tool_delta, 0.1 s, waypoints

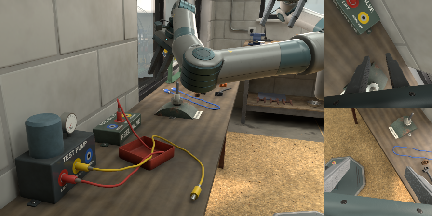R 489 57 1348, -42 86 -28, -57 -1 82, 128. L -25 244 1160, -39 90 21, -64 -43 64, 37. Camera 438, 0 31 95, 100 -1 0

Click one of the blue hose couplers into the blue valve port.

R500500500501501499500 L411543519500494473500
